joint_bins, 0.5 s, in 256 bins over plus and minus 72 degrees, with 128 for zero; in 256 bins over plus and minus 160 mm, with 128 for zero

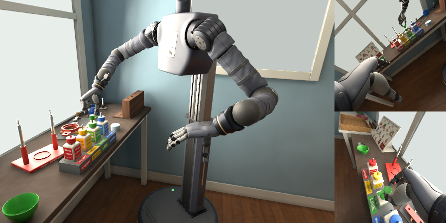R joints 43 56 -76 116 25 -46 80, 472 -149 977, -2 34 -94, 100 5 0, 11, tips 15 28 124, 15 63 125, 6 45 62, -10 43 56, -22 42 51. L joints -36 33 46 109 97 -81 -72, 291 431 1015, 18 -19 -96, -65 72 -26, 96, tips 15 12 123, 21 -106 124, 4 -106 125, -13 -107 122, -28 -104 102. Torso joints 873. Base. Camera 667 908 1362, -49 -81 -33, -86 51 4

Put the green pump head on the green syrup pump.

128 128 128 128 128 128 128 47 128 113 131 126 142 131 128 128 128 128 128 128 128 128 128 128 128 128 128 128 128 128 255 128 128 128 128 128 128 128 128 128 128 128 128 128 128 128 128 128 128 128
